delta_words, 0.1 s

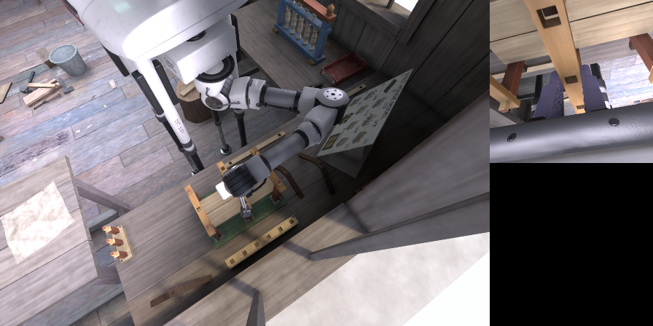R -83 710 260, -18 94 30, -85 1 -52, 23. Base. Camera 956, -6 90 43, 100 6 0

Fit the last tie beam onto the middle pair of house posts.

R down 6 tipaway 0 close 23 B500500500
